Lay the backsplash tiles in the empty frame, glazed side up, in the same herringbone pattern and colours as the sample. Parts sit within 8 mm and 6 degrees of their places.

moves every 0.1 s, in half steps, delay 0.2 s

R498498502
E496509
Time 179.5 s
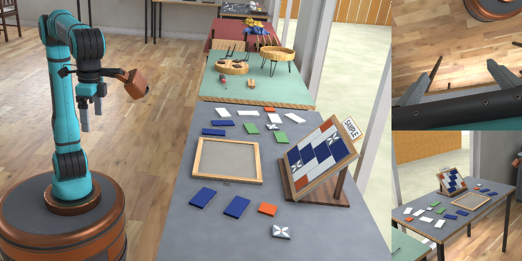C526 R431624507500600500507500600110

E486532
E471566
E456600
E444626
E438639
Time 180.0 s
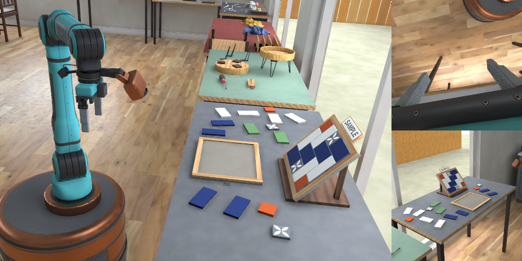C526 R431624506500600500507500600110

E439637
E447620
E460589
E476553
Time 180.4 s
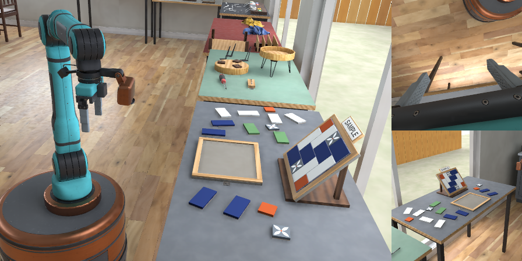C526 R431624506500600500507500600110

hold
hold
hold
hold
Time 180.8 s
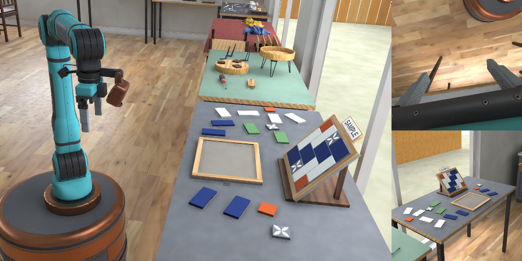C526 R431624506500600500507500600110

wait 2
R510498497500500500460
R528500492500500500460
R555506482500500498465
R576512475500500496500
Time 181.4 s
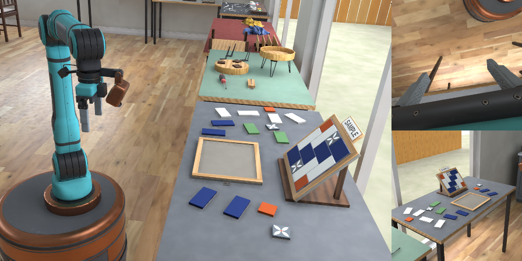C526 R432624506500600500507500600102

R600516467500500494500
R614520462499502492500
R624524459499502488500
R625528459497502486500
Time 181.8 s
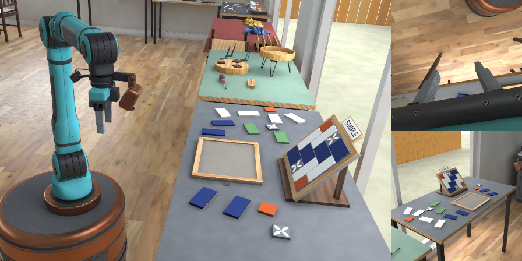C526 R444625502501600500507500600067

R625528458497502484500
R625530458499504484500
R625530458499504482500
R625532457498504480500
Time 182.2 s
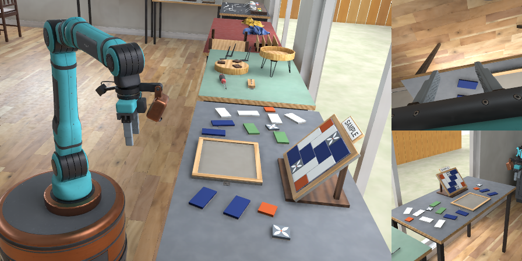C526 R466631495508600499508500600067

R625534458498502480500
R624534457498502480500
R624536457496504478500
R624536459496504478500
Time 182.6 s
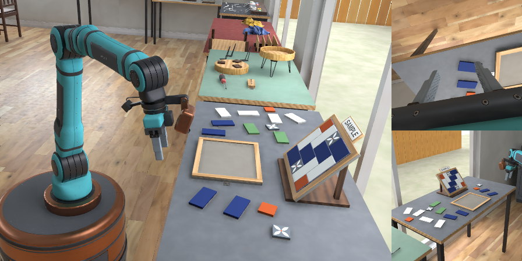C526 R491637486519598498510500599067

R622538460496504478500
R624538457497504478500
R624540457497504476500
R623540456497504476500
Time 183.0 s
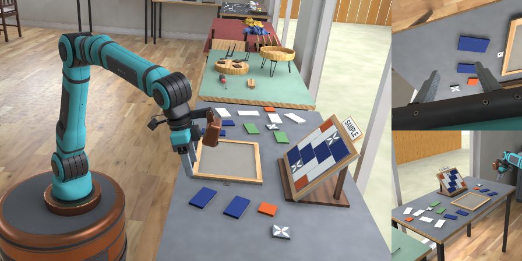C526 R513644478531595496512500599067

R621540457495504476500
R621542458495504477500
R621542460495504477500
R619544459496504476500
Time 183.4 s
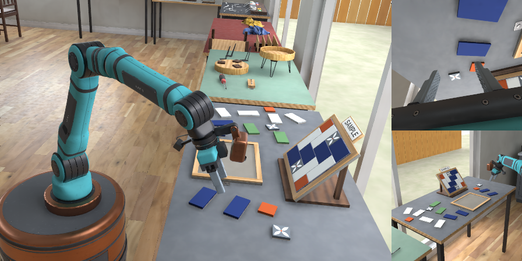C526 R532651471541591494515500599067

R619546459496504476500
R617548458496504476500
R607548461495504481500
R592542467495502483500
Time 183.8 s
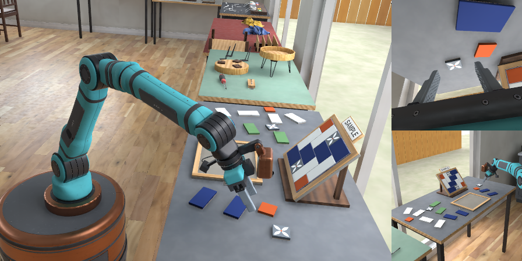C526 R556661463554584491517500598067

R569534477498502488500
R546524483499502492500
R523512492
hold
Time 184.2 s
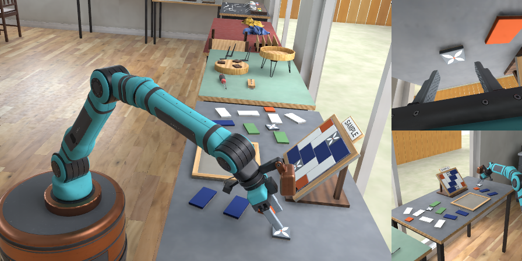C526 R571668458560579489518500598067

R500498502
R498498502
hold
hold
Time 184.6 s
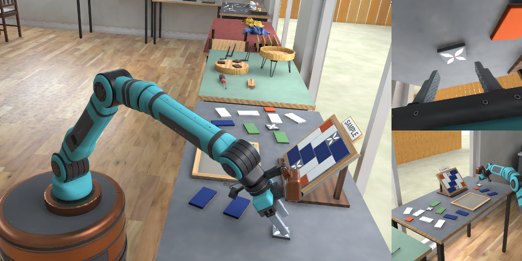C526 R574670457561578488519500598067

hold
R496494503
R494492503
hold
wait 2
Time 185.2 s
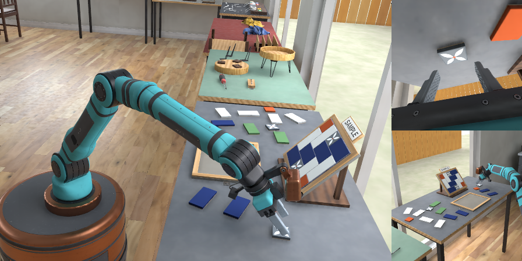C526 R573670457561578488519500598067

R500514502500496498500
R501528504500494498500
R500536502500494500500
R500526502
R498514502
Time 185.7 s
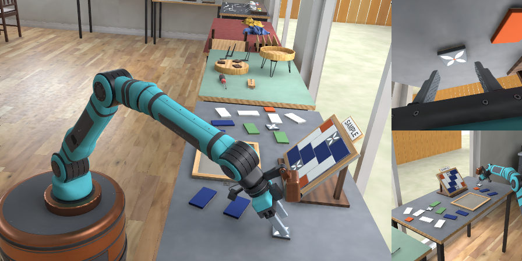C526 R573672457562578489518500598067

hold
hold
R498496502500500500472
hold
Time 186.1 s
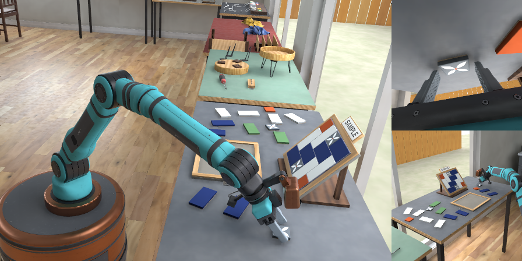C526 R574676457562578490516500599067

hold
hold
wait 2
R498482502
R497468507
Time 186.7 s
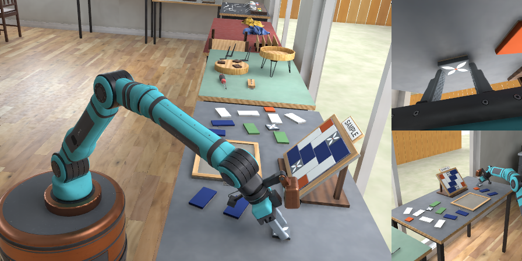C526 R574676457562578490516500599048

R486450527
R474444551
R459446582498498498500
R448454602
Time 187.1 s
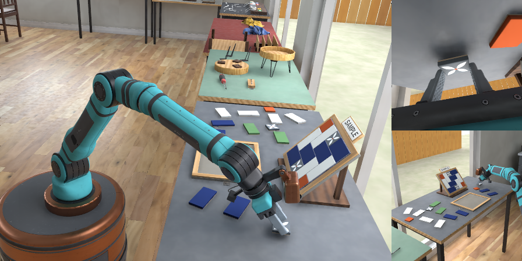C526 R573671459562578490516500599048

R442466615500496500500
R440474619
R440482621
R439486622500496500500
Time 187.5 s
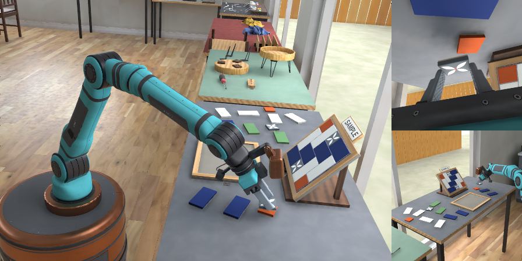C526 R564664477563577490515500599048

R439490622
R439492622
R440496621502498502500
R437496621
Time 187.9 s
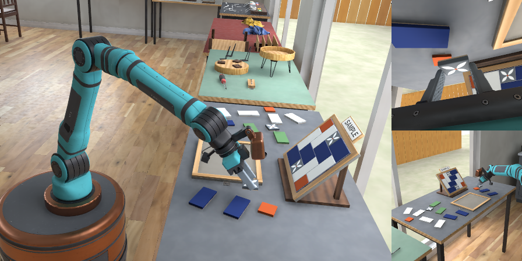C526 R554662498563577491513501599048

R439498621500496502500
R439500621500496500500
R440504620
R439506620
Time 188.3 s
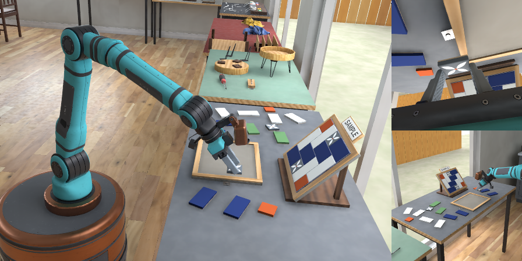C526 R542662521563578492512500599048

R439510622500498500500
R441512619500496500500
R446518611
R452520596
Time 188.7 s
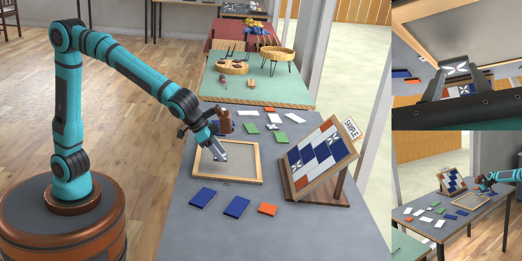C526 R532664542563577493510501599048

R463522572
R475518549
R486512525
hold
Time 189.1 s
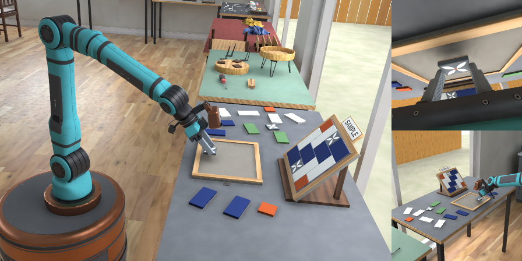C526 R526668555563577494510500600048

hold
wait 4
R500498500
hold
hold
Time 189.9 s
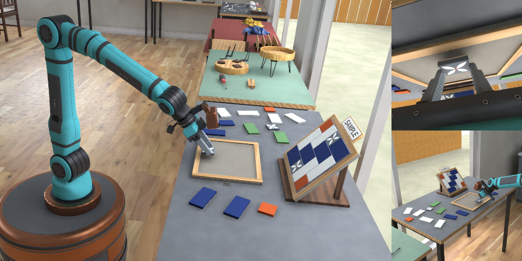C526 R525669557563578494509500600048

hold
R496502500
R496508500
R496516500
R496518500
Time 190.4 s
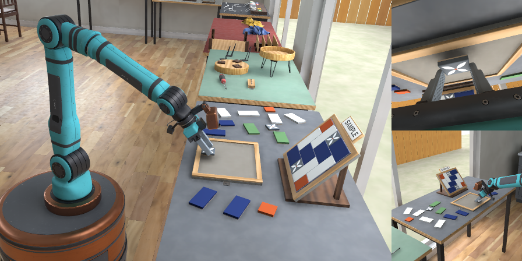C526 R525670557563578494509500600048

R496516502
R498510502500500502510
R498504502500500500507
hold
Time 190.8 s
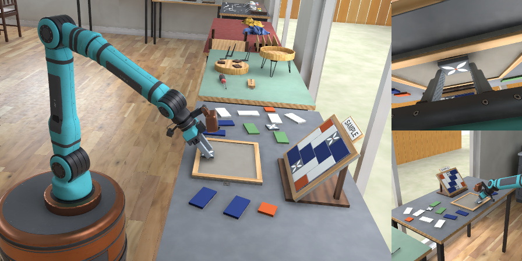C526 R524673557563578494509500600048

hold
hold
hold
R498484502
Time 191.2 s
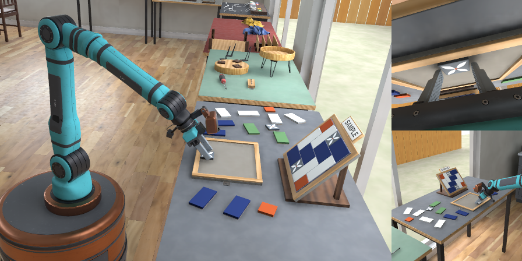C526 R524674557563578494509500600055

R501470508
R503456532500498502500
R508452562
R513458595500498504500
R517468619500498502512
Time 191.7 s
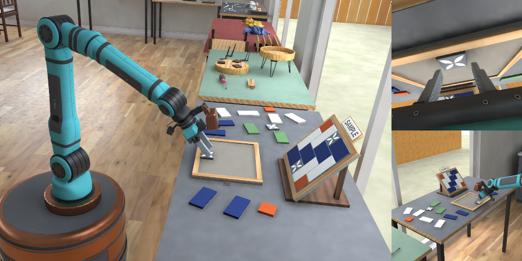C526 R525670558563578494509500600055

R517482631500498504500
R518492635
R517500635502496504500
R519506633
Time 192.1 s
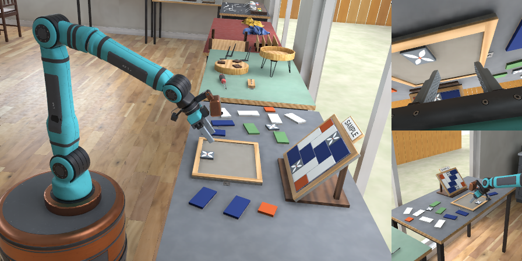C526 R528664577561579495508500600067

R516514623502496502500
R514520607500498502500
R509522580
R506522554
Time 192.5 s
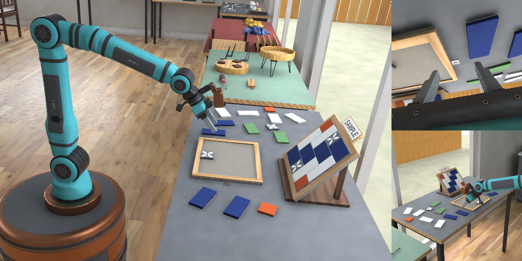C526 R531666602559580496507500600067

R502514526
hold
R498500502
hold
